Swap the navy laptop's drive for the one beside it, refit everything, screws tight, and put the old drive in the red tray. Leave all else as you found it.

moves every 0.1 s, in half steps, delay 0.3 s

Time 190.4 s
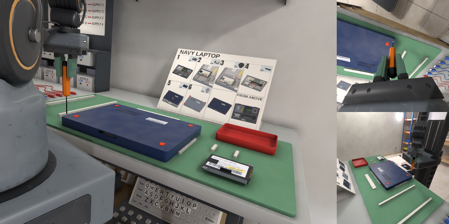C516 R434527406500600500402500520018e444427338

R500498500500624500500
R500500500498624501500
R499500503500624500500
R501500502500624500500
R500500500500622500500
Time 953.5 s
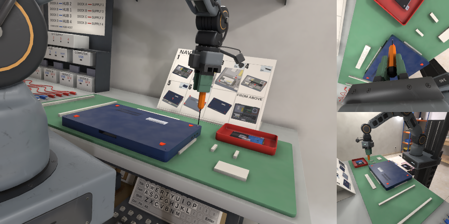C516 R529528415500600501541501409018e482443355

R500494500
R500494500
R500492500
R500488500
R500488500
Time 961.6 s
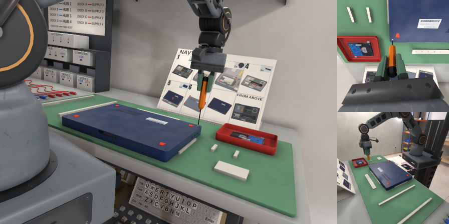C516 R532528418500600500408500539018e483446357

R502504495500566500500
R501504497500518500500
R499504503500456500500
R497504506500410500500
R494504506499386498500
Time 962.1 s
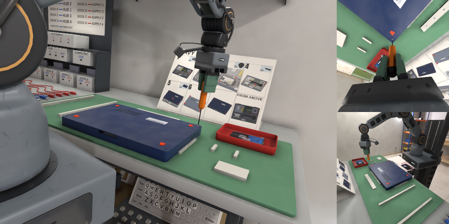C516 R533528417500600500462500592018e484446356

R491504505499380498500
R492506502499380498500
R492506502500380500500
R493506499500380500500
R492506498500380500500
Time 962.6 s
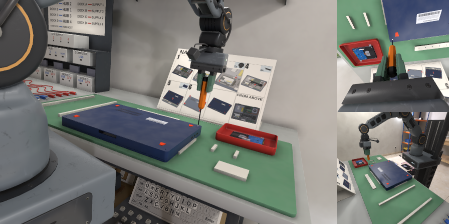C516 R532528418500600500403500523018e483446357

R491506496499380498500
R493506495499380498500
R494506494500380500500
R498506492500380500500
R500506491500380500500
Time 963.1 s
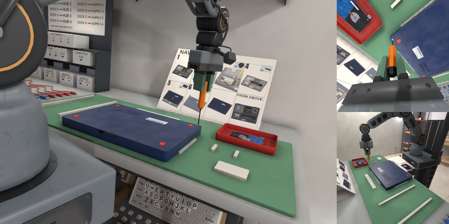C516 R530528418500600500433500426018e482445356

R500506491500380500500
R501506490499380498500
R502504492499388498500
R502502495500428500500
R501498497498470501500
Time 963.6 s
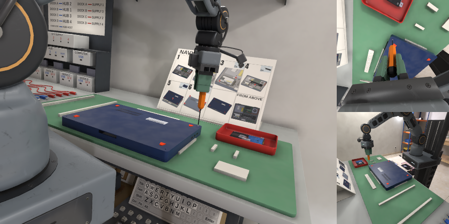C516 R529528415500600500533500405018e482444355

R500496500
R500494500500498500500
R500494500
R502492499
R500490500
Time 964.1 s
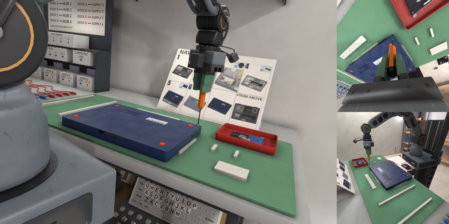C516 R529528415500600500561500421018e481443354

R500488500
R500490500
R500496500
hold
hold
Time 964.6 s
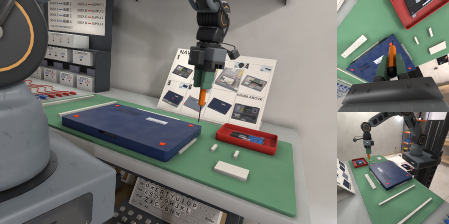C516 R530525415500600500561500421018e481442354

R487500521500540500500
R472498545500580500500
R458498569500596500500
R453496584500598500500
R449498590501598502500
R451500589501598502500
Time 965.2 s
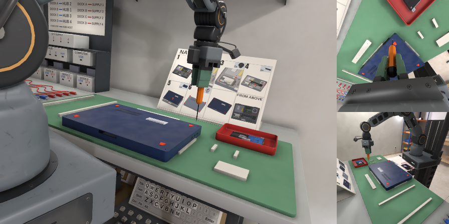C516 R526525421500600500528500404018e480445358

R459510575500598500500
R472522557500598500500
R485528536501600502500
R496524518503592501500
R501514506502558499500
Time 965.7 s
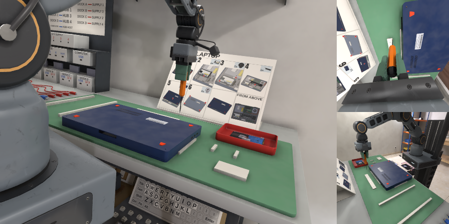C516 R514526443500600499443500418018e477456371

R500506500500522500500
hold
hold
hold
hold
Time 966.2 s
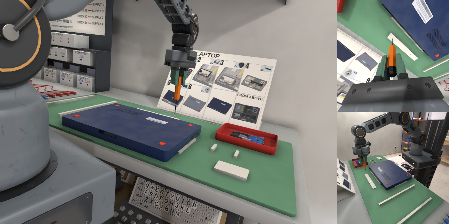C516 R513530446500600500409500458018e477459372

hold
R500504500
R500508500
R500510500
R502510499
R502508499500502500500
R500506500
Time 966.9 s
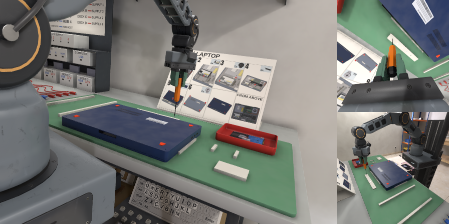C516 R513532446500600500409500458018e478460373

hold
hold
hold
hold
R502498499
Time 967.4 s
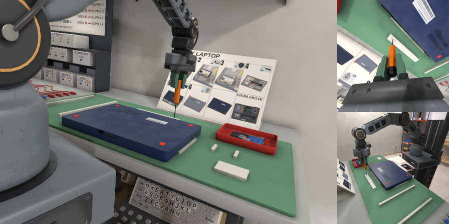C516 R513533446500600500409500459018e478460373

R502494499
R502492499
R500492500
R500500500
R500506500
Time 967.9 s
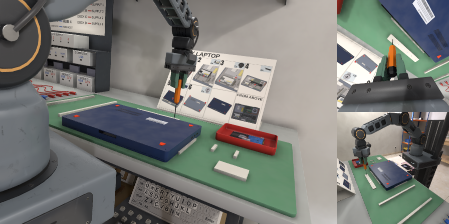C516 R513532446500600500409500458018e478460373

R500508500
R500504500
R500502500
hold
hold
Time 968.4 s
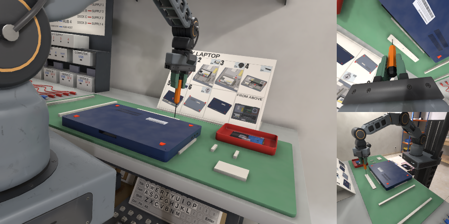C516 R513533446500600500409500458018e478460373

R500498500
R500496500
R500492500
hold
R500498500
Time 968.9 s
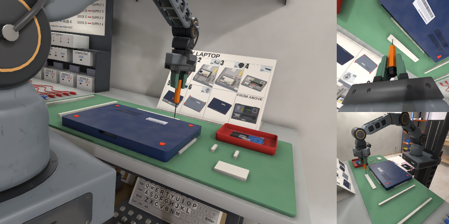C516 R513533446500600500409500459018e478460373

R500504500
R500506500
R500506500
R500504500
hold
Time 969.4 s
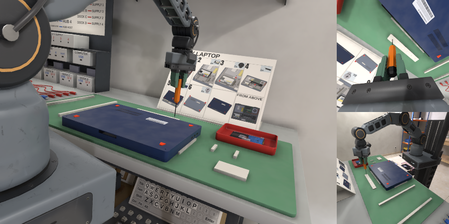C516 R513532446500600500409500458018e478460373

hold
R502498499
R502494499
R500492500
R500492500
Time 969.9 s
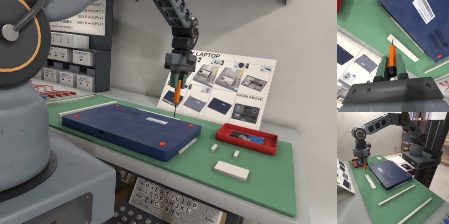C516 R513533446500600500409500458018e478460373

R500500500
R500506500
R500508500
R500504500
R500502500
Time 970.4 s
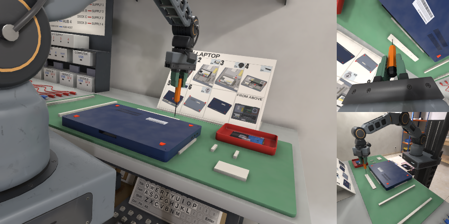C516 R513532446500600500409500458018e478460373

hold
hold
R500498500
R502496499
R500492500
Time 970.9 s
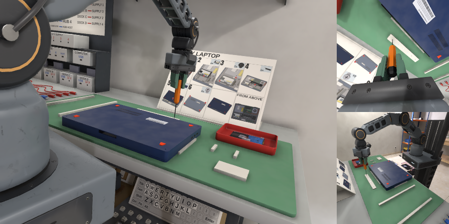C516 R513533446500600500409500458018e478460373

R500492500
R500498500
R500506500
R500508500
R500506500
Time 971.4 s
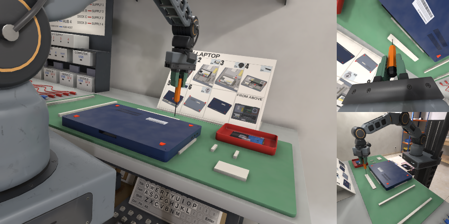C516 R513532446500600500409500458018e478460373

hold
hold
hold
hold
hold
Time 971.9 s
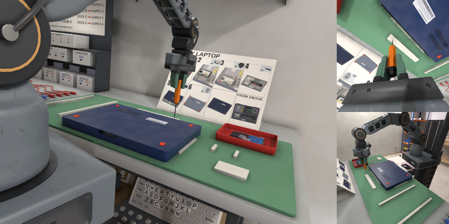C516 R513533446500600500409500458018e478460373

hold
hold
hold
hold
hold
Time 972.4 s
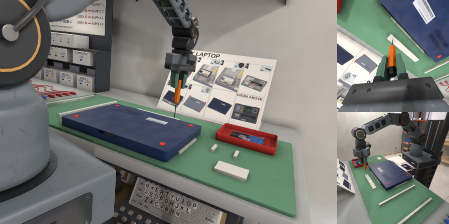C516 R513533446500600500409500458018e478460373

hold
R500498500
R500496500
R500492500
R498492501
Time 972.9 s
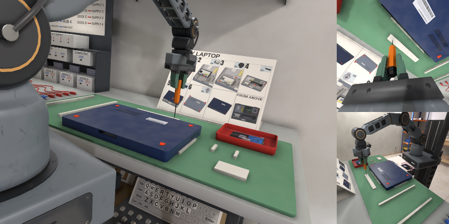C516 R513533446500600500409500459018e478460373

R498498501
R500506500
R500508500
R500506500
hold
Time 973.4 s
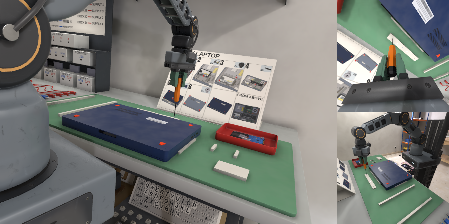C516 R513532446500600500409500458018e478460373

hold
hold
R502500499
R502502499
R500504500
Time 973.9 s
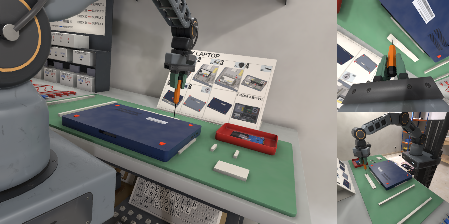C516 R513533446500600500409500458018e478460373

hold
R500502500
hold
hold
hold
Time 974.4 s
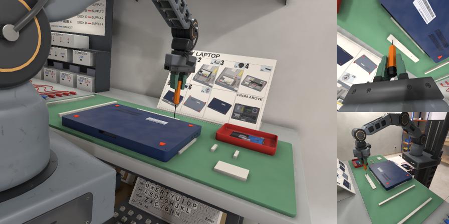C516 R513534446500600500409500458018e478460373

R499500498
R501498497
R502498495
R502498492
R502500492
R502498492
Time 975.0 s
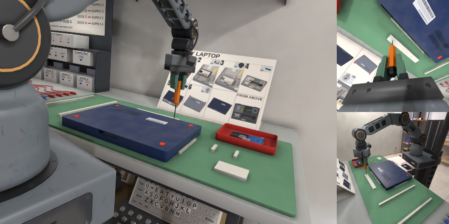C516 R513534446500600500409500458018e478460373

R502492492
R502484492499498498500
R504466491498494497500
R507452484497490495500
R525452463495484491500
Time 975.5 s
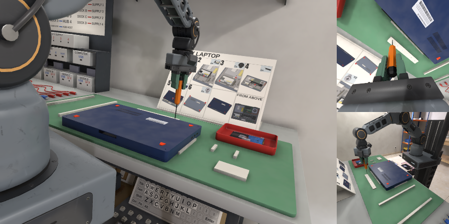C516 R514532444500600500409500458018e478457371

R541466438491480489500
R554484424490478487500
R557496418490478487500
R561502416491480489500
R562502415490480490500
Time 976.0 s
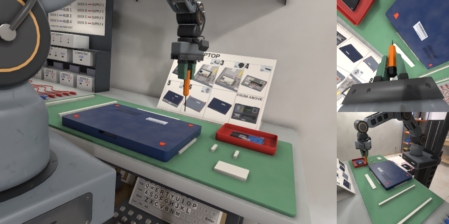C516 R522523432509600495417505445018e477449364

R560502414489480488500
R560502414489480488500
R561502416489480488500
R561504416488480491500
R561506416488480491500
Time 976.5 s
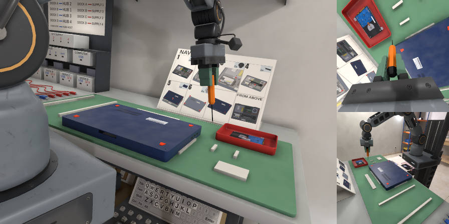C516 R537523409520597490429507430018e480441353

R561506416487480489500
R559516421487480489500
R555530430485480490500
R542548452486482492500
R528558475490486494500
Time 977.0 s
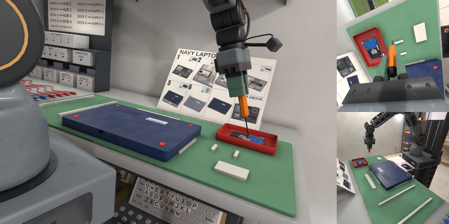C516 R553526387531594484444504417018e483438345

R514552492495492496500
R506538499
R500518500499500498500
hold
hold
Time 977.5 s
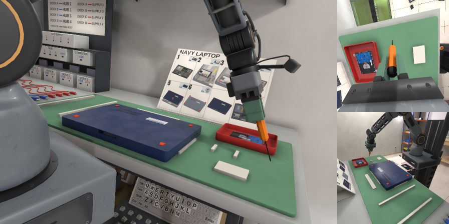C516 R560538380537591481453500412018e489442346

R500500500
hold
R500502500
R500504500
R500506500
R500504500
R500504500
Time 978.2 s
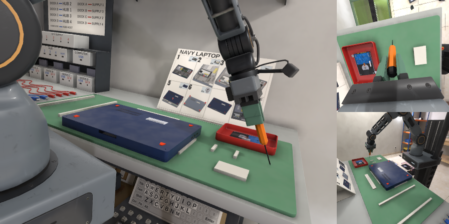C516 R560539380537591480453500412018e489443347

R500500500
hold
hold
hold
hold
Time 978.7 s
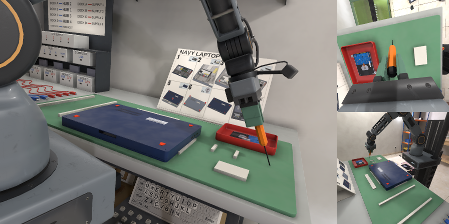C516 R560539380538591480453500412018e489443347

hold
R500500500500500500509
hold
R497502502501500502500
R491504505503500505500
R486508508504500507500
R483510510505500509509
R478514510506500510500
R476516511507500512500
